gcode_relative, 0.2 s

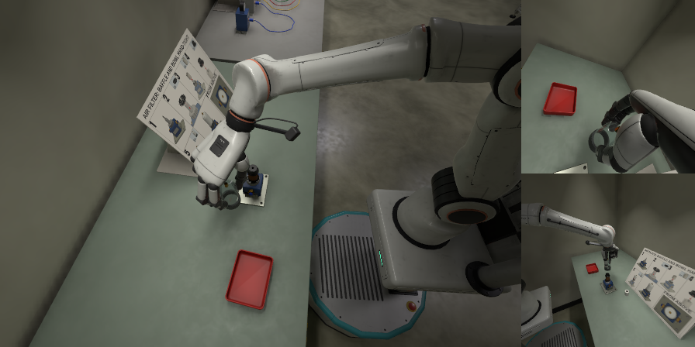R 631 4 144, -3 1 -100, 67 74 -2, 41, tips 21 36 176, 34 98 178, 9 99 178, -15 61 79, -31 59 72. Base. Camera 543 300 722, 2 -53 -85, -100 -5 1

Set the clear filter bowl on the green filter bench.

G91 G1 X9.1 Y16.6 Z-22.1 A-0.2 B0.1 C-13.7 S26.5
